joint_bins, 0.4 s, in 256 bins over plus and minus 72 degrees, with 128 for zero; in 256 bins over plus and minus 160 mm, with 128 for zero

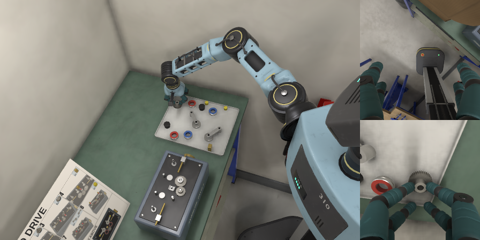R joints 66 88 -102 70 89 -58 10, 311 -674 882, -9 -19 -98, 91 -41 0, 16, tips 19 -15 131, 19 17 131, -19 14 131, -19 -14 131. L joints 113 51 -85 117 -67 103 -20, 378 162 1217, 0 0 -100, 0 -100 0, 112, tips 19 66 131, 19 -66 131, -19 -66 131, -19 66 131. Torso joints 794. Base. Camera 419 207 1978, -7 -57 -82, -96 25 -10

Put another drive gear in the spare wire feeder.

128 128 128 128 128 128 128 0 128 138 124 128 114 121 128 114 121 128 142 121 128 128 128 128 128 128 128 255 128 128 128 128 128 128 128 128 128 128 128 128 128 128 128 128
